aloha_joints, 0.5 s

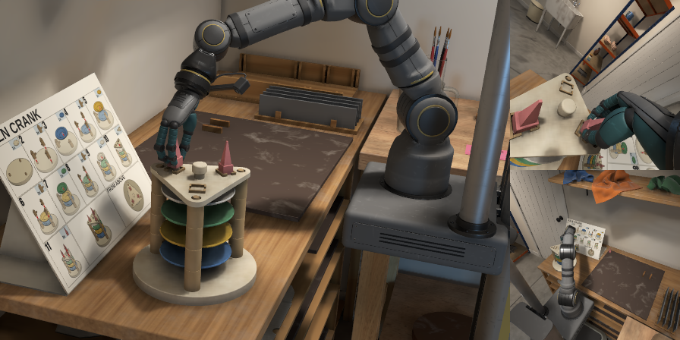R joints -20 26 16 84 27 43 -58, 456 351 1074, 1 4 -100, 26 96 4, 16, tips 12 26 104, 18 54 105, 3 55 104. Torso joints 588. Base. Camera -5 1542 1589, 24 -89 -39, -96 -28 6
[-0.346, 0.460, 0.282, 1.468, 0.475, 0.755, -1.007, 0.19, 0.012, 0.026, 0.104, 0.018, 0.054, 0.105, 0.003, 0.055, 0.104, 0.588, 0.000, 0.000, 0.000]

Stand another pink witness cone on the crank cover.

[-0.342, 0.470, 0.286, 1.484, 0.483, 0.732, -1.023, 0.01, 0.013, 0.036, 0.101, 0.018, 0.046, 0.103, 0.003, 0.051, 0.103, 0.588, 0.000, 0.000, 0.000]
